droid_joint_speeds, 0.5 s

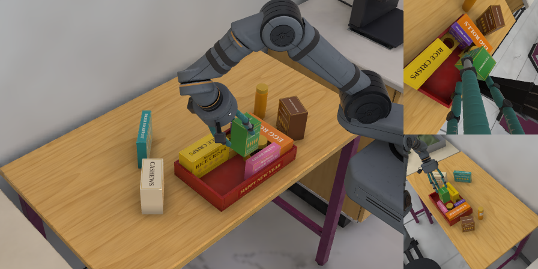R joints -27 -19 42 97 -48 80 38, 479 197 186, 2 -55 -84, 1 -84 55, 68. Torso joints 836. Base. Camera -321 1092 1216, 54 -52 -66, -68 -73 2

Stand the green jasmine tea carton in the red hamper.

[0.00, -0.01, 0.17, -0.01, 0.03, -0.15, 0.12, 0.49, 0.000, 0.000, 0.000, 0.000]
